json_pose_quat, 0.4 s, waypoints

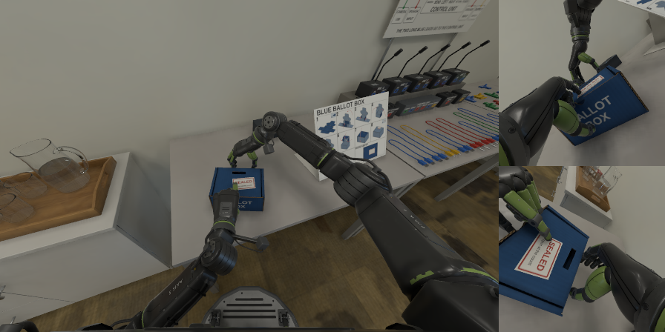R 561 22 88, 1 -1 -100, 6 100 -1, 58, tips 15 10 124, 23 82 126, 4 84 125, -12 84 122, -27 86 109. L 424 53 72, 65 1 -76, -76 2 -65, 49, tips 15 -4 125, 15 -94 125, 6 -43 70, -10 -40 66, -22 -39 60. Base. Head 0 46. Camera 100 0 570, 69 0 -72, 0 -100 0
{"right": {"position": [0.561, 0.022, 0.088], "rotation": [0.003, 0.031, 1.000, -0.006], "gripper": 0.058, "thumb": [0.015, 0.010, 0.124], "index": [0.023, 0.082, 0.126], "middle": [0.004, 0.084, 0.125], "ring": [-0.012, 0.084, 0.122], "little": [-0.027, 0.086, 0.109]}, "left": {"position": [0.424, 0.053, 0.072], "rotation": [0.251, -0.657, 0.668, -0.242], "gripper": 0.049, "thumb": [0.015, -0.004, 0.125], "index": [0.015, -0.094, 0.125], "middle": [0.006, -0.043, 0.070], "ring": [-0.010, -0.040, 0.066], "little": [-0.022, -0.039, 0.060]}, "base": [0.000, 0.000, 0.000], "head": [-0.001, 0.803]}

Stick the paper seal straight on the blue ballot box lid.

{"right": {"position": [0.560, 0.021, 0.089], "rotation": [-0.002, 0.025, 1.000, -0.010], "index": [0.023, 0.083, 0.126]}, "left": {"position": [0.426, 0.053, 0.067], "rotation": [0.246, -0.659, 0.671, -0.236], "gripper": 0.043, "index": [0.016, -0.081, 0.126], "middle": [0.006, -0.044, 0.080], "little": [-0.021, -0.039, 0.059]}, "head": [-0.004, 0.803]}
